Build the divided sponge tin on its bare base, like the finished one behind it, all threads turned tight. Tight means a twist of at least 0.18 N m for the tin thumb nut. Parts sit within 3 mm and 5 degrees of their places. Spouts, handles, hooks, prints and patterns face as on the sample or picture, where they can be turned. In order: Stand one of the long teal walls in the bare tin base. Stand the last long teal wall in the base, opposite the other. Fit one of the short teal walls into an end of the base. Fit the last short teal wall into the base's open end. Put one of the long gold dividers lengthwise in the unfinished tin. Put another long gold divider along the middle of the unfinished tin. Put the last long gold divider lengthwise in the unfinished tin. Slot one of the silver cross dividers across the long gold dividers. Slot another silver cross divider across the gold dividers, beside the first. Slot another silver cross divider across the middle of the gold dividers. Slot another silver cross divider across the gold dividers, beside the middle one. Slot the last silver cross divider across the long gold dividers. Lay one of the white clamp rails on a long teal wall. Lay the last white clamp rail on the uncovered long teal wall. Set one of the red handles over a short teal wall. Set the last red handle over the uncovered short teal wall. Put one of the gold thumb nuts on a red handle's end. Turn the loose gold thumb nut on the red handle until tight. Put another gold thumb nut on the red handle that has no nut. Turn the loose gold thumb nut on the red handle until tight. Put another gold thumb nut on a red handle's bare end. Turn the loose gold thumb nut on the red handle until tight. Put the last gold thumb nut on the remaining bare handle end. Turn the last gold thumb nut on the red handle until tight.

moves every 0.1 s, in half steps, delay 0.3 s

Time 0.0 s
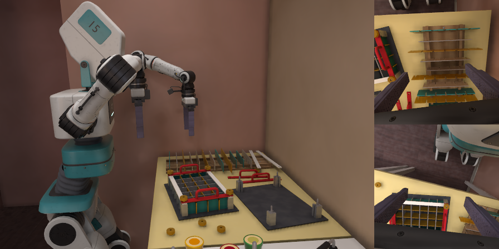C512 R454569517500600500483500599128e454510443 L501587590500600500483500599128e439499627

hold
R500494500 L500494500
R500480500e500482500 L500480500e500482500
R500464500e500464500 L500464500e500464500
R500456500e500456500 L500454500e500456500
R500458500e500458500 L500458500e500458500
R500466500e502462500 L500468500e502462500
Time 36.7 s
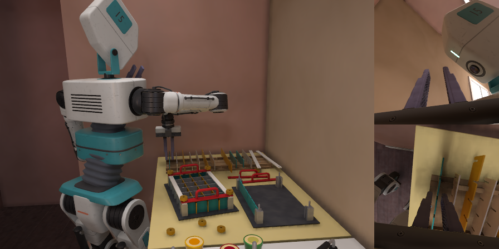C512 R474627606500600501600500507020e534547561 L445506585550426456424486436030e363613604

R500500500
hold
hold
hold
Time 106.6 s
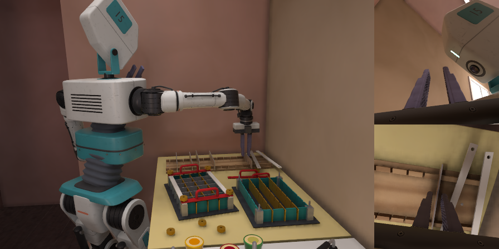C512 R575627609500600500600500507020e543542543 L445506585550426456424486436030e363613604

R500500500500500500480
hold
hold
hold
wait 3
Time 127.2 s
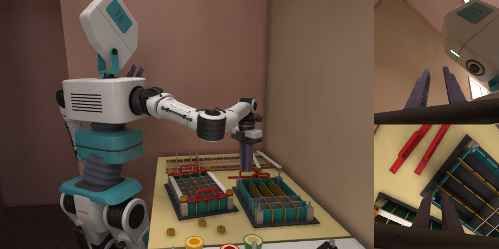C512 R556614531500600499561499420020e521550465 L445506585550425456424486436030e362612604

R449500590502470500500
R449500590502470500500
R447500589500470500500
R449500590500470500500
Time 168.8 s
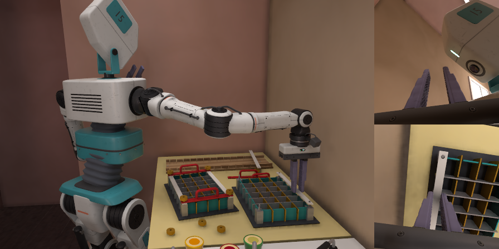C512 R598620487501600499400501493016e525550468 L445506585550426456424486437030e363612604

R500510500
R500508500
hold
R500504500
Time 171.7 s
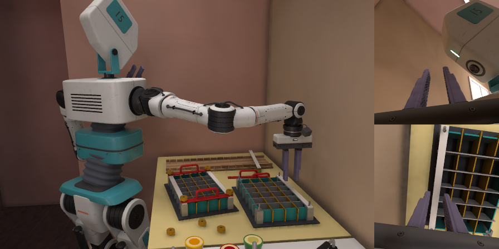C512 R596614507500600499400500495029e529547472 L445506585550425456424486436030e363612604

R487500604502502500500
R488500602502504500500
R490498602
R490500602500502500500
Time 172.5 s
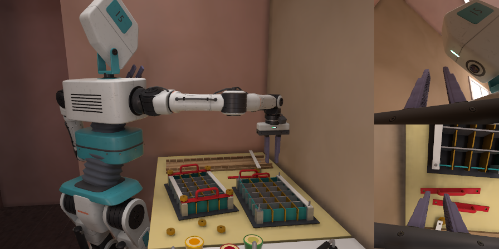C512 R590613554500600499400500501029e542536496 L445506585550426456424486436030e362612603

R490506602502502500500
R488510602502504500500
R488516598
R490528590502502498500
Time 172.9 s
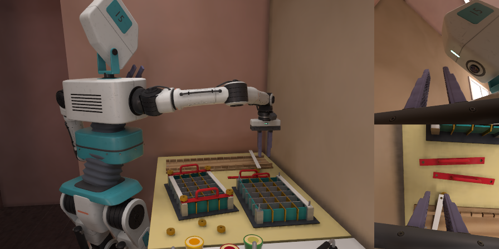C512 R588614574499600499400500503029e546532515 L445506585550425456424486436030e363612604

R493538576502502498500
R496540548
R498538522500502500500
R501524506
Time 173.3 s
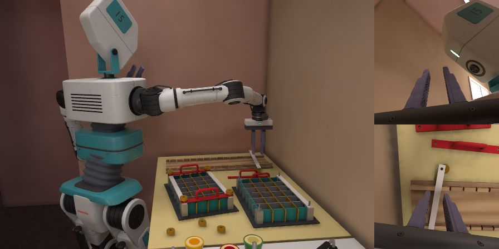C512 R586620593500600500400500505029e545534534 L445506585550425456424486436030e363612604

hold
hold
hold
hold
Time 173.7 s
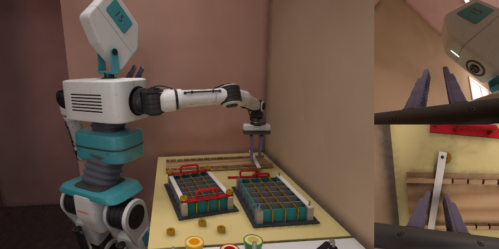C512 R586625597499600500400499506029e544537538 L445506585550426456424486436030e363612604

R500508498
R500516498500502498500
R500520498
R500520500
R500514500
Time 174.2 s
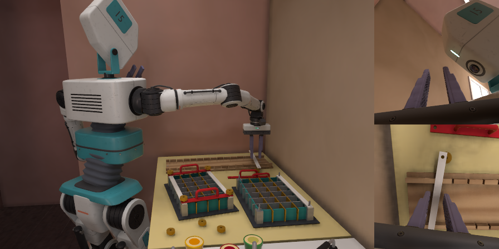C512 R586626596500600500400500506029e544538538 L445506585550426456424486436030e362612604

hold
R500502500
R500502500502500500471
hold
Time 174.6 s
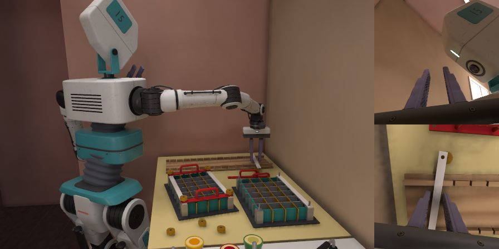C512 R586630596500600500400500507029e544539538 L445506585550426456424486436030e363612604

R500500500500500500500
hold
hold
hold
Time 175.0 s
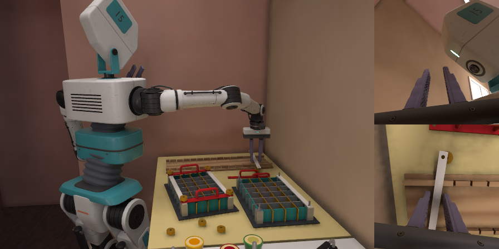C512 R586630596500600501400500507029e544539538 L445506585550426456424486436030e363612604

hold
hold
R500478498
R499456494
R493438472500498500500
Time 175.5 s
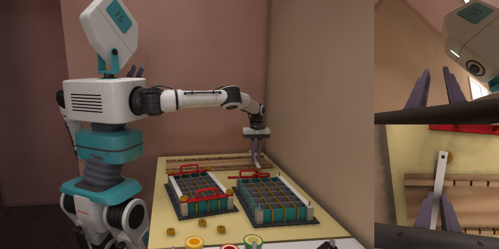C512 R586630596500600500400500507016e544539538 L445506585550425456424486436030e363612604

R484434446500496500500
R477446420e506470399
R474464405500496502500
R472478398
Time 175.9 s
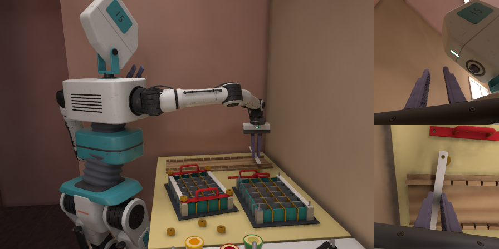C512 R585620592501600500400501506016e546533527 L445506585550425456424486437030e363612604

R470486394500496502500
R470492394
R470498394500496502500
R472500394
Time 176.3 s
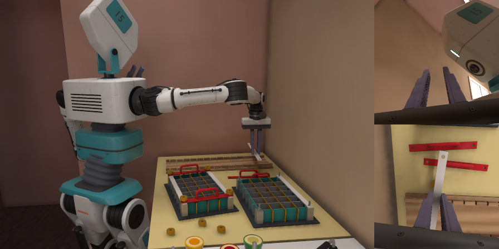C512 R579612572501600501400501503016e544533502 L445506585550426456424486437030e363612604

R472500394498496502500
R472498394e443554417
R473500392498498500500e436560424
R470502394500496502500
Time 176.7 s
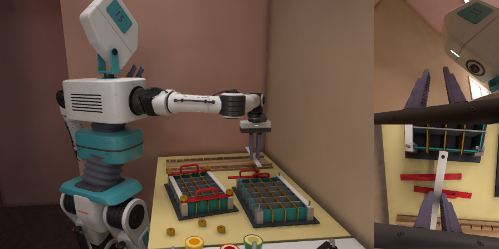C512 R573612548500600501400500501016e534543480 L445506585550426456424486437030e363612604

R471500392500496502500
R473500392
R472502394498496500500
R470504394e423488448
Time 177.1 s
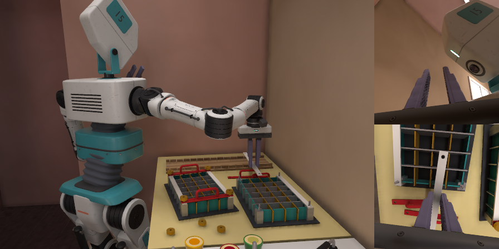C512 R567612525500600501400500498016e519554463 L445506585550426456424486437030e363612604

R472504396500496502500e420474449
R473506401e428486463
R475510411500498500500e432496472
R483518433498498500500e449500481
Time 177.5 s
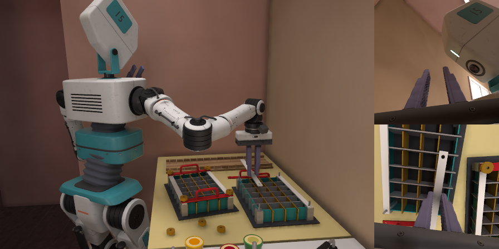C512 R560612502500600501400500495016e501554452 L445506585550426456424486437030e363612604

R490520459498498500500e471504492
R495514483
hold
hold
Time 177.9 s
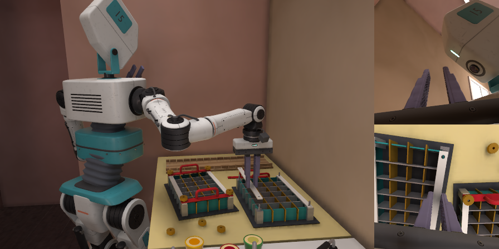C512 R556615485500600501400500493016e490554447 L445506585550425456424486437030e362612604

hold
R500502500
R500504500500498500500
R500504500
R500506500
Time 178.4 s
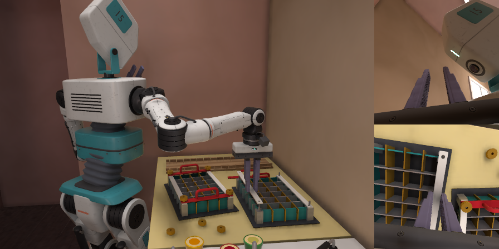C512 R555616484500600500400500493016e490554447 L445506585550426456424486436030e362612603

R500508500
R500510500
R500510500
R500508500
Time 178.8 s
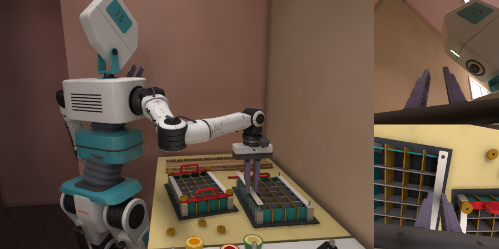C512 R555618484500600500400500492016e490554447 L445506585550426456424486437030e362612604

R500508500
R500508500
R500508500
R500510500
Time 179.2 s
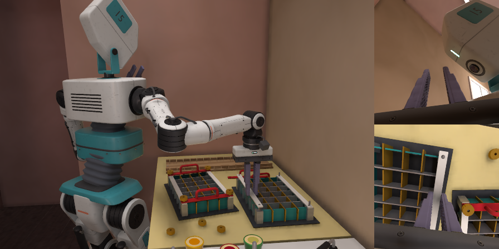C512 R555620484500600500400500492016e489554447 L445506585550426456424486436030e362612604

R500510500
R500508500
R500506500
hold
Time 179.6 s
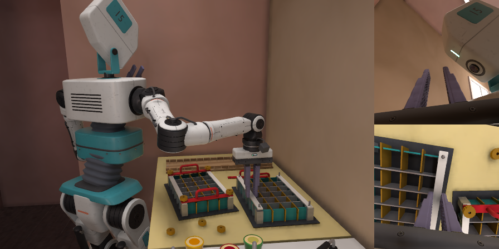C512 R555622483500600500400500492016e489555447 L445506585550426456424486436030e362612604

hold
hold
R500502500500500500514
hold
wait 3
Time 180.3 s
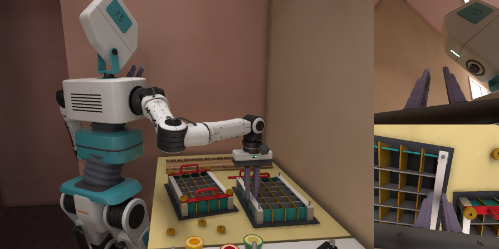C512 R555623484500600501400500492016e489555447 L445506585550425456424486436030e362612603

hold
R501492504500496500500
R502476511500490500500e508498502
R505470527500482500500e521498506
R509478547500472500500e536494511
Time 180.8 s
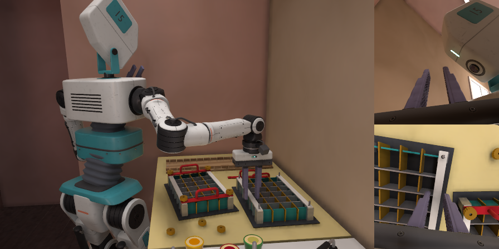C512 R555623484500600501400500492030e489555447 L445506585550425456424486437030e362612603

R512486560500466500500e546492515
R509492565500464500500e547492518
R511494566500464500497e549492520
R511494566500464500500e549494522
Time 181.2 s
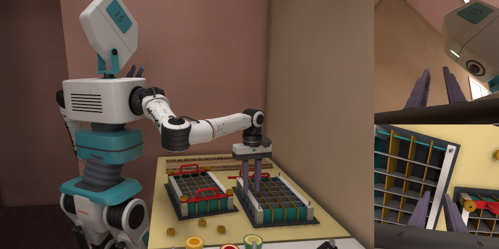C512 R557618491500600500403500475030e496553449 L445506585550425456424486437030e363612604

R511496566500464500500
R511498566502464500500
R512500564502464500500
R512500564500464500500e549492532
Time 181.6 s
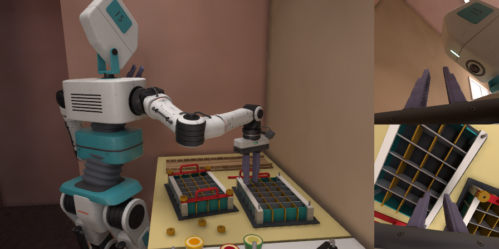C512 R559616506500600500414500450027e507552454 L445506585550425456424486436030e362612604

R511500566500464500500e550490537
R511498566500466500500e547490538
R511500566500466500500
R513500566502464498500
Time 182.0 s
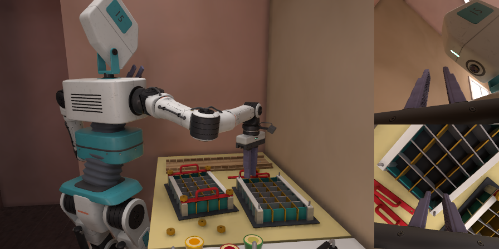C512 R562616520499600500431499428027e518549461 L445506585550425456424486436030e363612604

R513500566502464498500
R512500564500464500500
R512502564500464500500
R511502566502464500500
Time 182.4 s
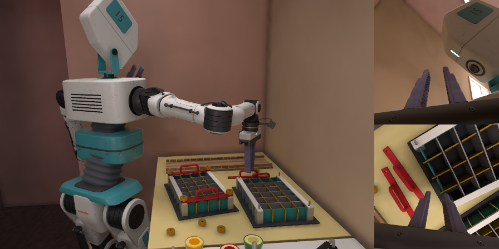C512 R565616534500600500452500412027e528545471 L445506585550426456424486436030e362612604

R511504566502464500500
R512508564500464498500
R510518553500468498500
R505526534500476500500
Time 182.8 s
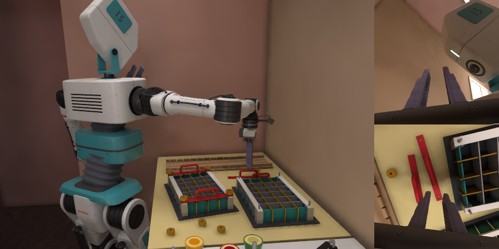C512 R567617548499600500478500402027e536541483 L445506585550425456424486436030e362612604

R503524517502484500500
hold
hold
hold
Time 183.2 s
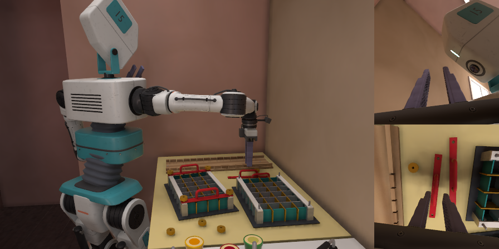C512 R569621558499600499500499400027e540539491 L445506585550425456424486436030e362612604

hold
R502512500
R502526500498502498500
R500534500
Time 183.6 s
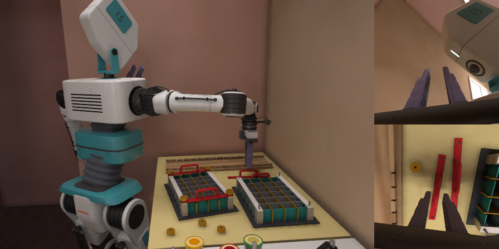C512 R569622559500600500502500400027e540539491 L445506585550426456424486436030e363612604

R500536500
R500528500
R500516500
R500508500
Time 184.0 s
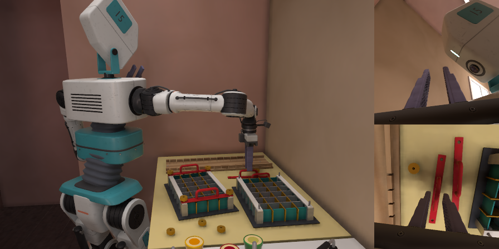C512 R569627559501600499501499400027e541539493 L445506585550425456424486436030e363612604

hold
hold
R500500500500500500473
hold
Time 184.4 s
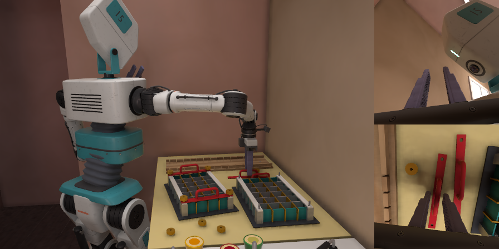C512 R569631559501600499501499400027e541540493 L445506585550426456424486436030e363612604

hold
hold
hold
hold
hold
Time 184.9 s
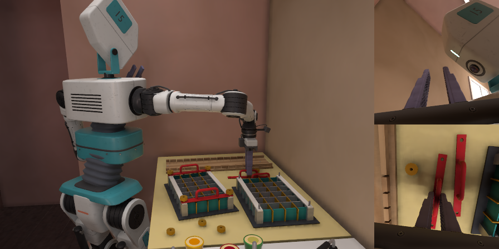C512 R569631559501600499501499400009e541540493 L445506585550426456424486436030e363612604

hold
R500480500
R500458498
R501436494502498500500
R501422484500496500500
R506418462500496500500
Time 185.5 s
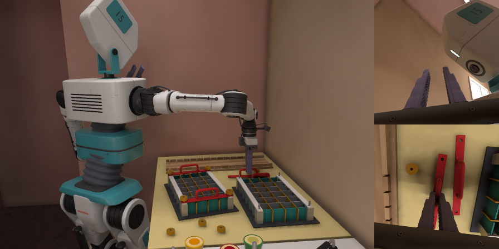C512 R569627558501600499501499400008e541539492 L445506585550426456424486437030e363612604

R510428441500496500500
R512456419e465522442
R513482407498498500500e461528441
R512498409498496500500e458532445
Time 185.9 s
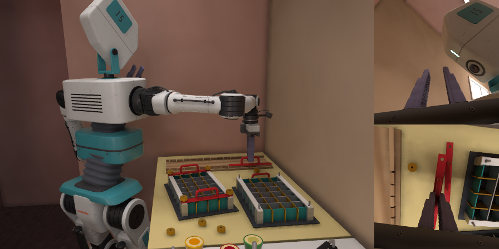C512 R570610551501600500504500400008e536540483 L445506585550425456424486437030e363612604

R512508419500496500500e464520456
R510518441500496500500e473514470
R505522466
R502514488
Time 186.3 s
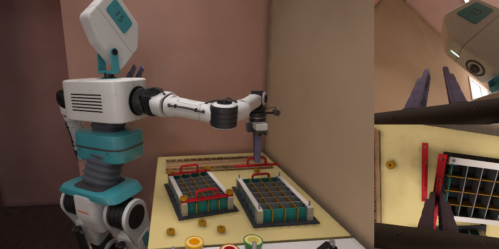C512 R573609531501600501506501400008e528546471 L445506585550426456424486436030e362612604

R501504496498500500500
hold
hold
hold
